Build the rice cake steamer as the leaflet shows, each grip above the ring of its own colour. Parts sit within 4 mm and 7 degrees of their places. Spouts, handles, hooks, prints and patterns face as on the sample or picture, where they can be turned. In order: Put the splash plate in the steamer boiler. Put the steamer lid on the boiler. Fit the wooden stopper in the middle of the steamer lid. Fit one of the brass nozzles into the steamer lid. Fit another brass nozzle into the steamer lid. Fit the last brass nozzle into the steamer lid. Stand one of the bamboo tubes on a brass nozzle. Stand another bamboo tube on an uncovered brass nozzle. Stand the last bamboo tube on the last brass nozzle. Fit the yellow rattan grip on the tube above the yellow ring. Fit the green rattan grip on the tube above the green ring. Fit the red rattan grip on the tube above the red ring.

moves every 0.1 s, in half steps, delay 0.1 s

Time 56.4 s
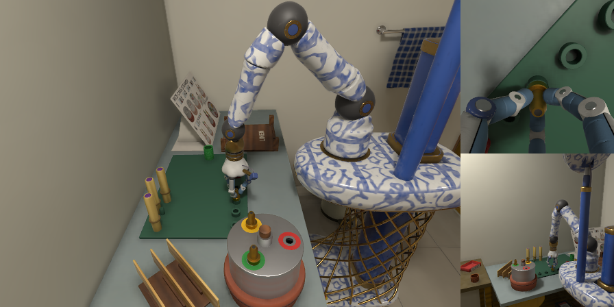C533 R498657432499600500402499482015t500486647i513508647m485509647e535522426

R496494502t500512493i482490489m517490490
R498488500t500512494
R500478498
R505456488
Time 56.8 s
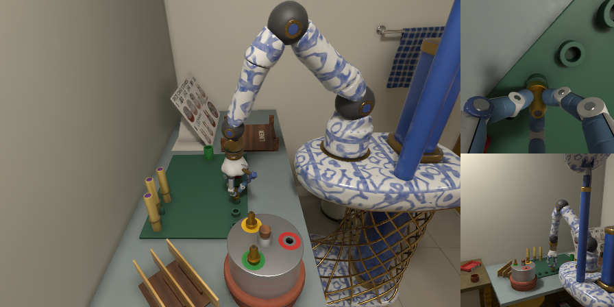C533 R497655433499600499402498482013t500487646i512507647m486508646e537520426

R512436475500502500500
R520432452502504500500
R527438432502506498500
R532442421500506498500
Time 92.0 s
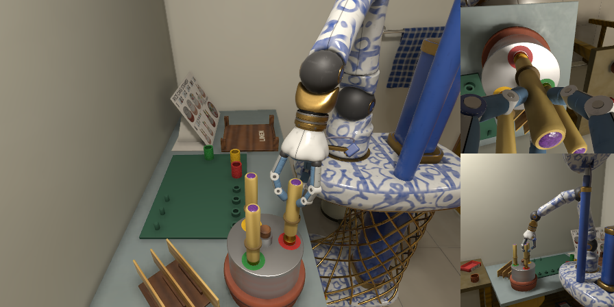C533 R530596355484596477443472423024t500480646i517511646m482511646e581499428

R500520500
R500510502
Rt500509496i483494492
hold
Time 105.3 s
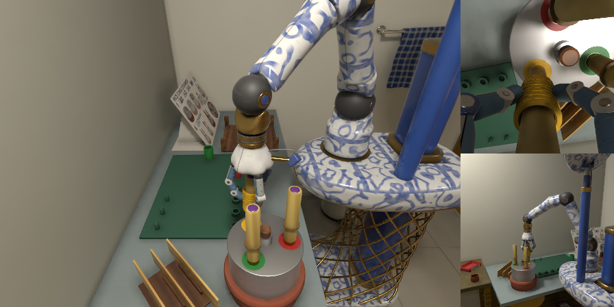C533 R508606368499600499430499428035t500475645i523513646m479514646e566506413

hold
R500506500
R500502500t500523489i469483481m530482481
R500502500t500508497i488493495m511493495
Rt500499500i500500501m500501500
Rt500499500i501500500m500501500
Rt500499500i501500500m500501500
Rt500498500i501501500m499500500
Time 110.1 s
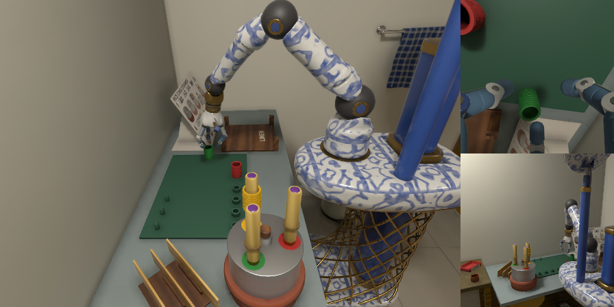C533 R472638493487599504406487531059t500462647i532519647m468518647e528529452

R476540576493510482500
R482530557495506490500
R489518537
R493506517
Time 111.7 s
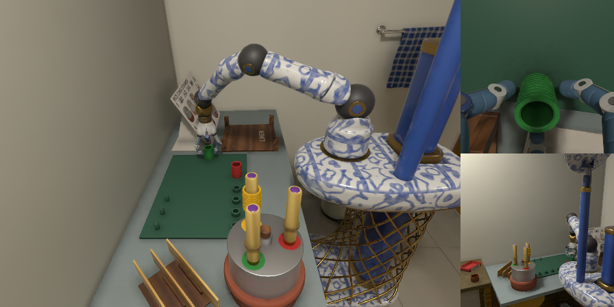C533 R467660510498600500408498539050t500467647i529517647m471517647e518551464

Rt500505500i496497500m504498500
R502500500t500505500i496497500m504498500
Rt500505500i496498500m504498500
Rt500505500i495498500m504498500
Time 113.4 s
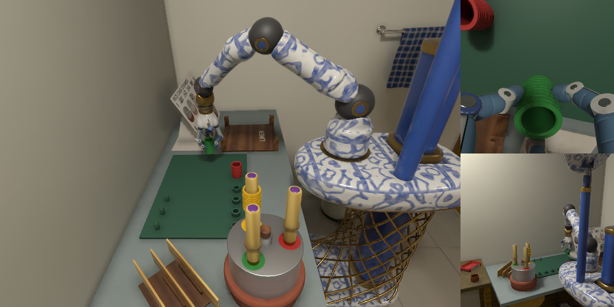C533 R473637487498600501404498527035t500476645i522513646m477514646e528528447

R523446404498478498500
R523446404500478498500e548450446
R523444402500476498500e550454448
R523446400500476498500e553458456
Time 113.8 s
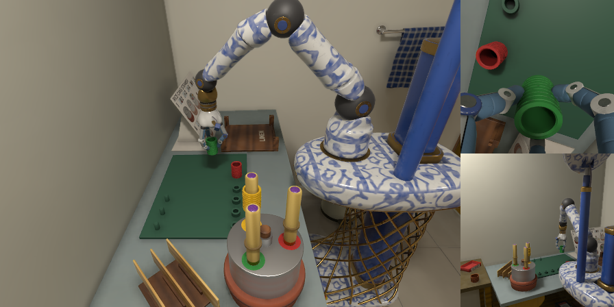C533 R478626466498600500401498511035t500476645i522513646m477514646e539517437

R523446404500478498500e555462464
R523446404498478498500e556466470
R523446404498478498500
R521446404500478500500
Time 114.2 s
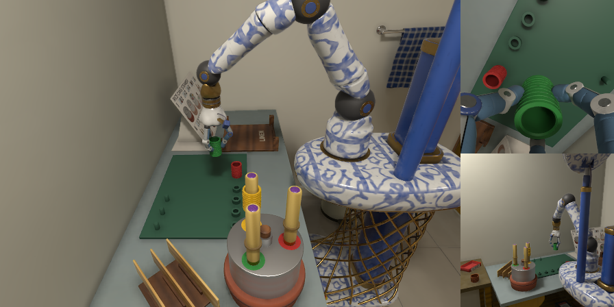C533 R483614445499600500400499494035t500476645i522513646m477514646e551509430

R521446404500478500500
R523446404500478498500
R523446404500478498500
R521446404498478498500
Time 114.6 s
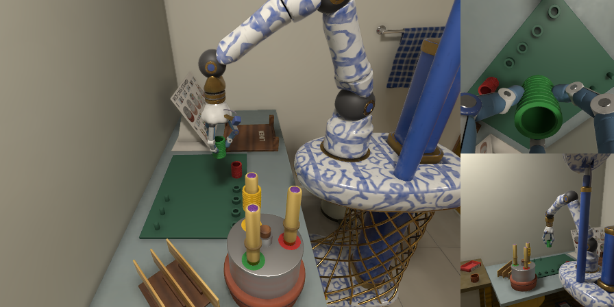C533 R488602424499600500402499478035t500476645i522513646m477514646e562504427

R521446404498476500500
R521448404500476500500
R523448404500478498500
R521446402498478498500
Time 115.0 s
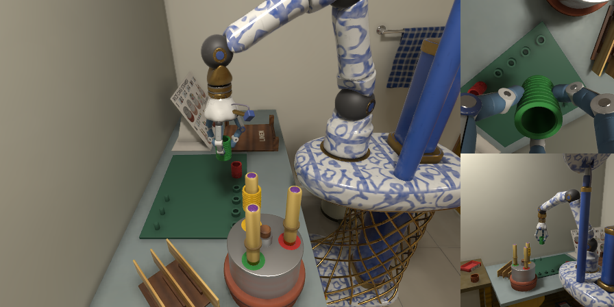C533 R493591403499600500408499461035t500476645i522513646m477514646e567503425

R521448404498478500500
R523452402500478500500
R523454400500478498500
R522462398498478498500
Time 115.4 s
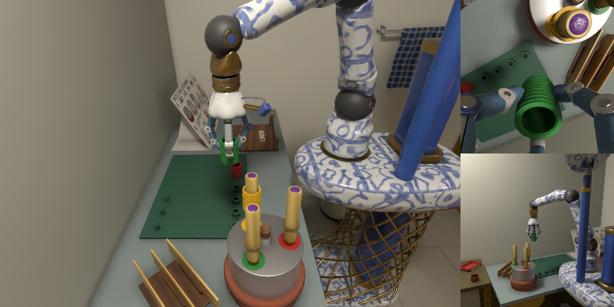C533 R498580382499600500415499447035t500476645i522513646m477514646e568503420

R524470398498478500500
R526478394498478500500e494518452
R524486392500480500500
R522492396500486500500
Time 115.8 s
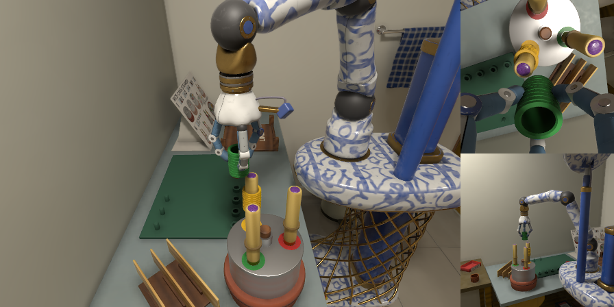C533 R503575359499600500425499434035t500476645i522513646m477514646e567507410

R521494406498492500500
R517496431498496500500
R511498457
R505498482
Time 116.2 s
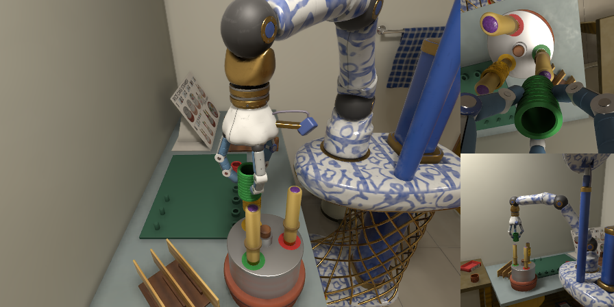C533 R507574344499600500428499431035t500476645i522513646m477514646e564513402

R502500496
hold
hold
R500512500
R502526498
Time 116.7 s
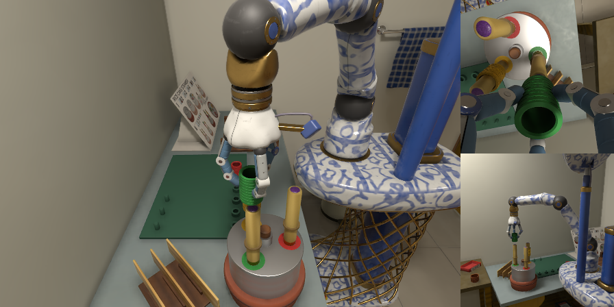C533 R507575343499600499428499431035t500476645i522513646m477514646e564513402

R502532498
R502532500
R502528500
R502524500
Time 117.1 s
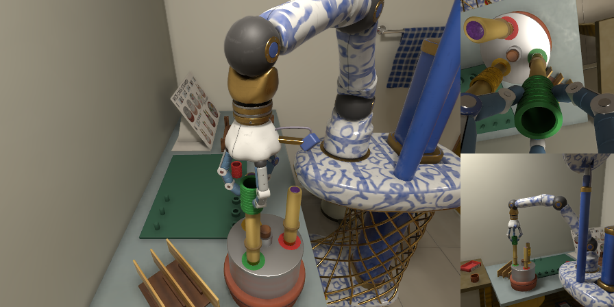C533 R507581343499600499428499431035t500476645i522513646m477514646e564513401

R500522500
R500524502
R500522502
R500520500
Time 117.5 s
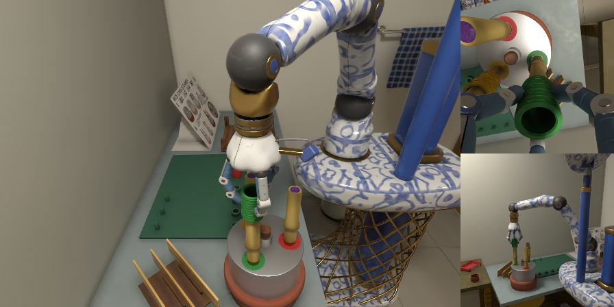C533 R508586343499600499428499431035t500476645i522513646m477514646e564513401

hold
hold
hold
R500512502
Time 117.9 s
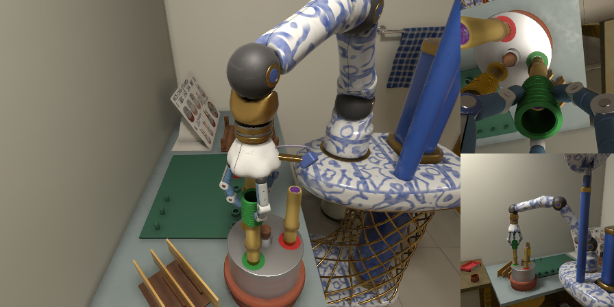C533 R508588343499600499428499431035t500476645i522513646m477514646e564513401

R500526502t500530483i463477471m538478472
R500540502
R500550500
R500556500
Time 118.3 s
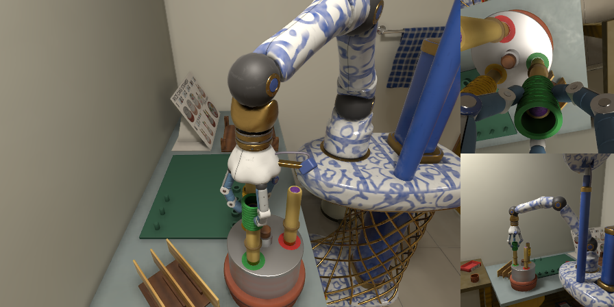C533 R508593343499600499428499431035t500476645i522513646m477514646e563514400

R500556502
R500548502
R500538502
R500530502
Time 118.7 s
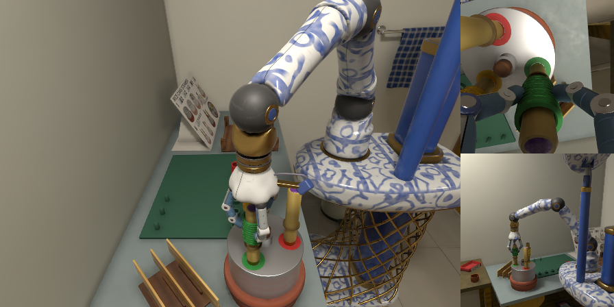C533 R508603343499600499428499431035t500476645i522513646m477514646e562516398

R500522502
hold
R500510500
hold
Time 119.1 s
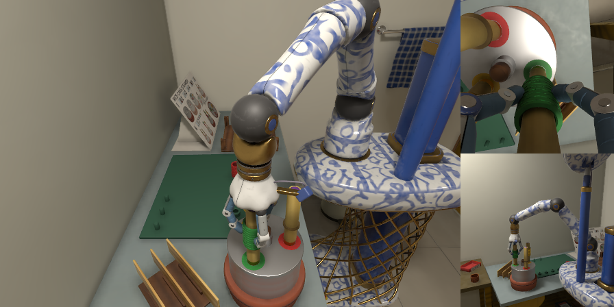C533 R508606343499600499428498431035t500476645i522513646m477514645e562516398

hold
R500506502
R500502500t500523489i470482481m530482482
R500500500t500508497i489493496m511493496
Rt500499500i500500501m500500501
Rt500499500i501500500m499501500
Rt500499500i501501500
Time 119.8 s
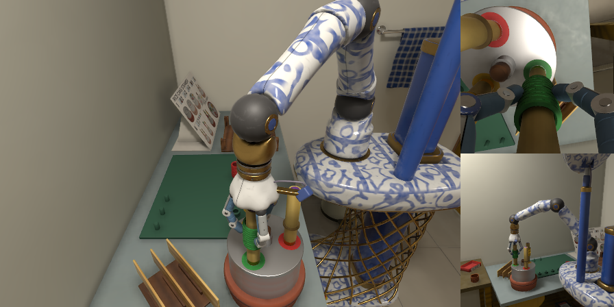C533 R508605343499600499428499431038t500474646i524514647m476514647e562516398

Rt500499499i501501499m499501499
Rt500495500i504502500m497502500
Rt500493500i505503500m495502500
Rt500495501i504502500
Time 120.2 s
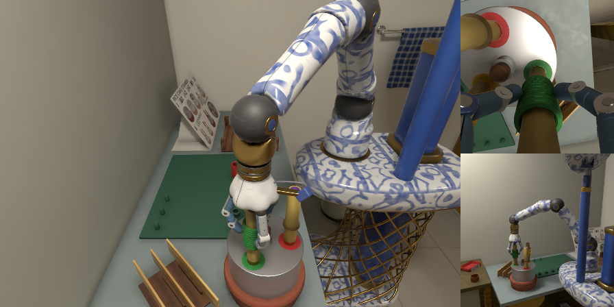C533 R508606343499600499428499431044t500471646i526515646m473516646e562516398

Ri502501500m498500500
R500498500t500496500i503502500m498501500
R500486500t500496500i503502500m497502500
R500470500
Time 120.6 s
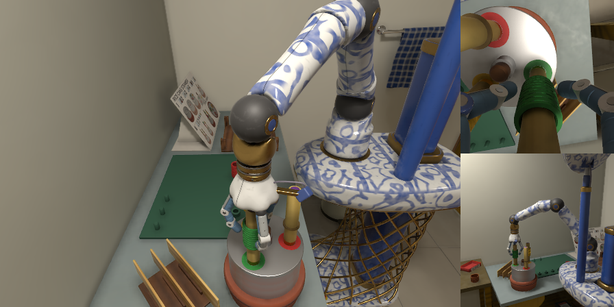C533 R508605343499600499428499431055t500464646i531518646m469518646e562516398

R498444502
R498422502
R498412504
R499416512
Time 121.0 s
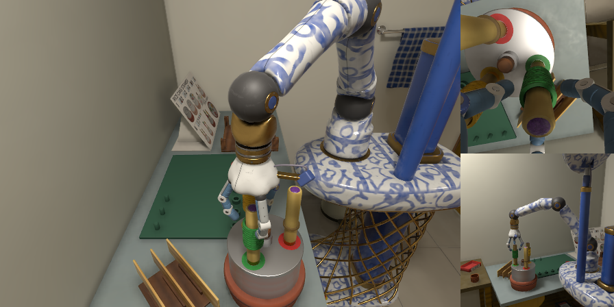C533 R507592343499600499428499431058t500463646i532518646m467519646e564513401

R497442538498502502500
R497468566494504506500
R497486590489510511500
R496496605485516515500
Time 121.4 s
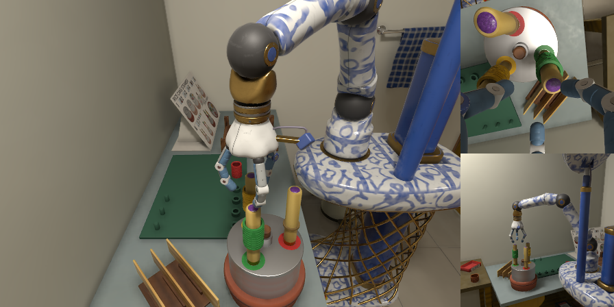C533 R507581356494600494425492434058t500463646i532519646m467519646e570505413

R494500611483522517500
R496500609485522519500
R496508609489522517500
R496518605491524515500
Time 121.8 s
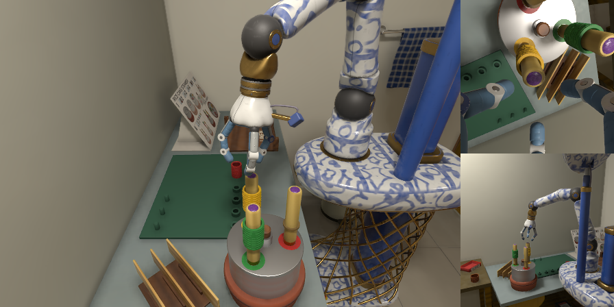C533 R505582379480597485418475449058t500463646i532519646m467519646e582498432

R495536597497524508500
R495550593500522502500
R494560587502522500500
R494562587502524500500
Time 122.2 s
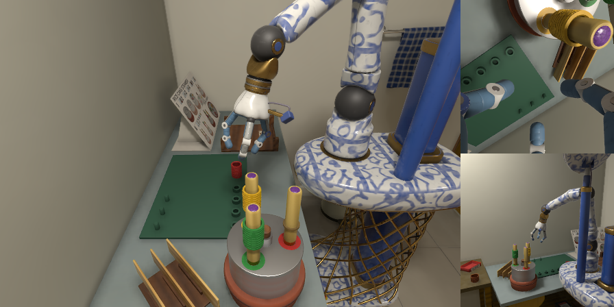C533 R503592399473595487412470464058t500463646i532519646m467519646e586497439

R494562587502524500500
R494564587500524500500
R494564585502524500500
R494562585502522500500
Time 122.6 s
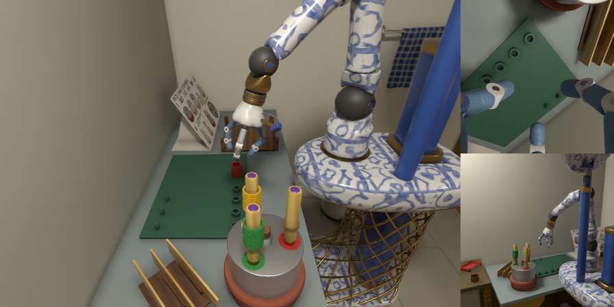C533 R502604416472596491407471478058t500463646i532519646m467519646e583497438

R496562585502522500500
R496564587502524500500e454510479
R494564587502524496500
R492562585503524490500
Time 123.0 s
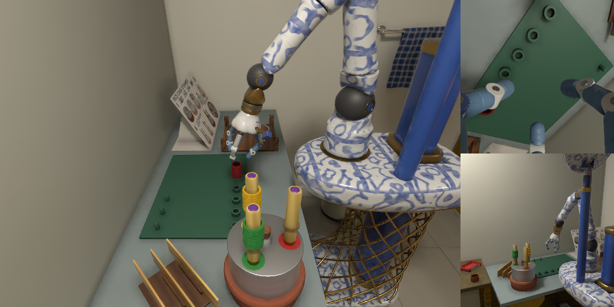C533 R501618434472596497404471494058t500463646i532519646m467519646e573499434

R492562587503524484500
R492564587500522478500
R490564585498522476500
R490562585498522476500
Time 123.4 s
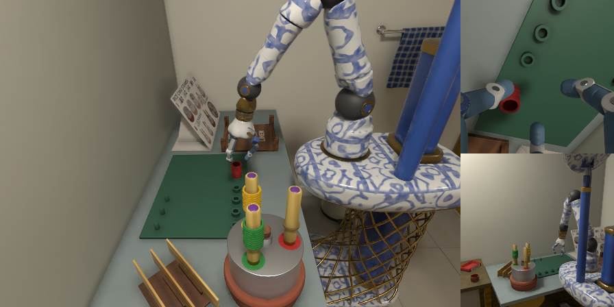C533 R500632453485599501402485510058t500463646i532519646m467519646e553507435

R494558581499516480500
R493552573497510484500
R496538552497506492500
R498524532
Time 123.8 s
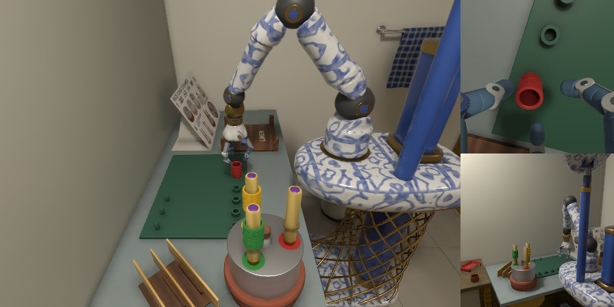C533 R498645471499600499402499522058t500463646i532519646m467519646e538517442

R499510514502500500500
R500502504
R500500500500500500500
hold
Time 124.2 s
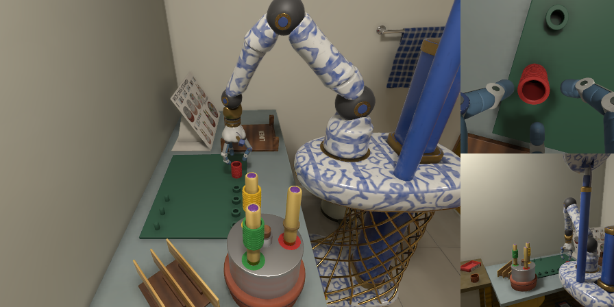C533 R498646472499600500402499522058t500463646i532519646m467519646e537518443

hold
R502508502
R506518504
R506534504
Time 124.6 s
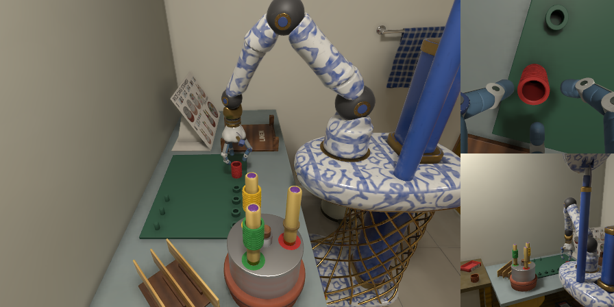C533 R498647473499600500402499522058t500463646i532519646m467519646e536519444

R504546502502502502500
R502546500
R502538500500500500500t500502500i498499500m502499500
R502528500t500504500i496498500m504498500
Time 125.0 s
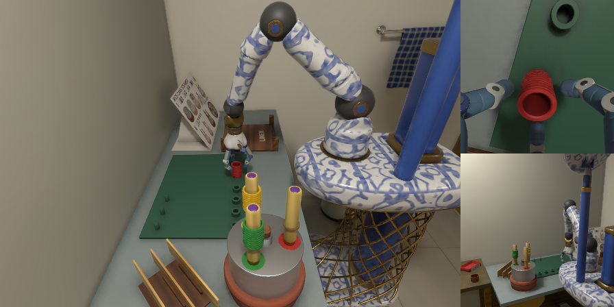C533 R499656473499600501403499522058t500463646i532519646m467519646e531524447

R500520500
Rt500504500i496498500m504498500
Rt500504500i496498500m503498500
Rt500504500i496498500m503498500
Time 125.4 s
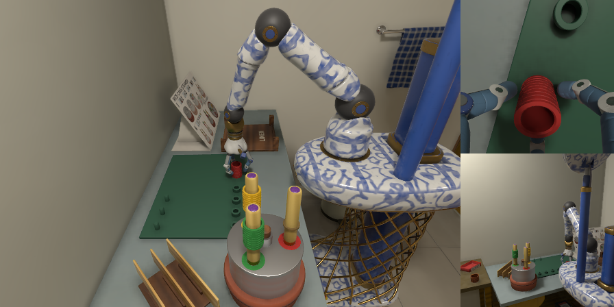C533 R499660473499600500402499522049t500468646i528516646m472517646e530526448

Rt500504500i496498500m503498500
Rt500504500i496497500m503498500
Rt500504500i496497500m503498500
Rt500504500i501500500m501500500
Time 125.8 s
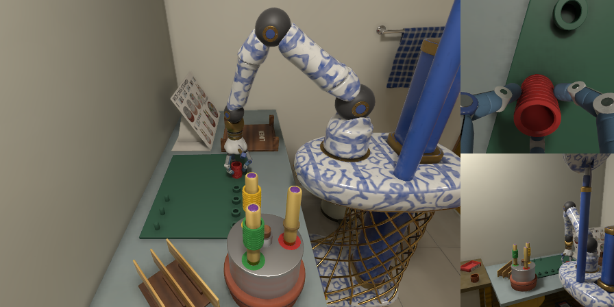C533 R499660473499600500402499522039t500473646i523514647m475515646e530526448

R500498502t500511496i486492493m514492494
R500494502t500523489i471483482m529483483
R500486502t500531482i461477470m538477472e505492490
R500476498i462478472
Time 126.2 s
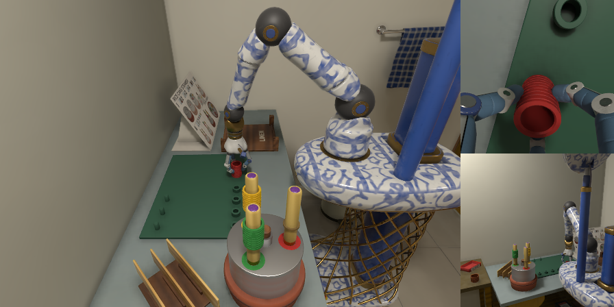C533 R499658474499600500402499522035t500476646i522513645m477514645e530525447

R503454486500498500500
R508434471500496500500
R514428447500490500500t500529483
R519434426500484500500
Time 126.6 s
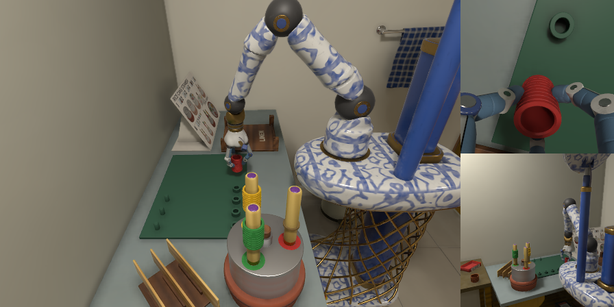C533 R501644465498600500401498517035t500476645i521513645m476514645e539516440

R522438416500478500500
R524440414500474498500
R522440416500472498500
R520440416500472498500
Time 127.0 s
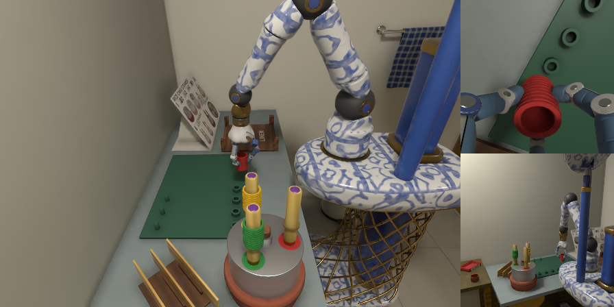C533 R506633449498600500400498500035t500476645i521513645m476514645e554507432

R522440414500472498500
R522440414500472498500
R522440416500472500500
R520440414500472500500
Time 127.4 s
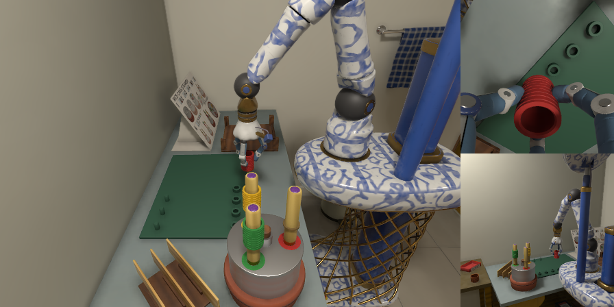C533 R510620430498600500402499480035t500476645i521513645m476514645e570501431

R522440414498472498500
R522440414498472498500
R522440414498472500500
R522440414500474500500m538479473
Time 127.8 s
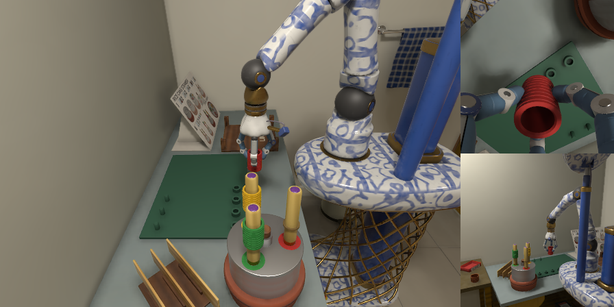C533 R516607411498600500409498460035t500476645i521513645m476514645e579498433

R520440414500474498500
R519442412500472498500
R520442414498472498500
R522440414498472498500
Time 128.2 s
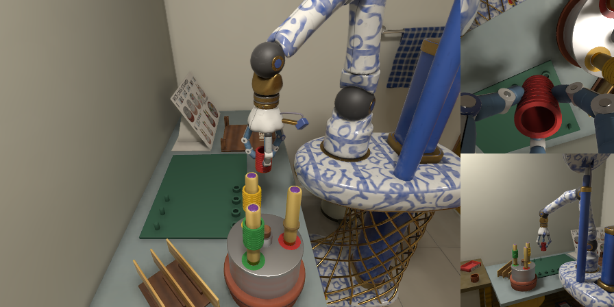C533 R520594393499600500419499442035t500476645i522513645m477514645e583498433

R522440414498472500500
R522442414500472500500
R521444412500472500500
R521450410498474498500
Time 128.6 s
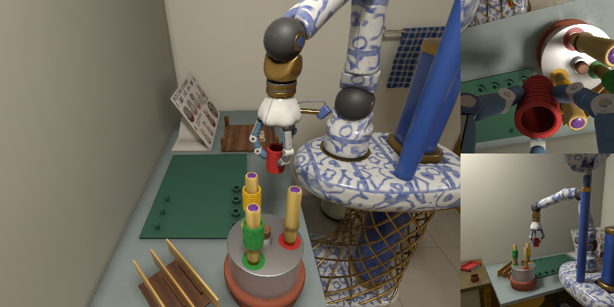C533 R526580372499600500434499425035t500476645i522513645m477514645e582498429

R521460410498480498500
R520472418500488500500
R515484439500494500500e495510462
R509492461
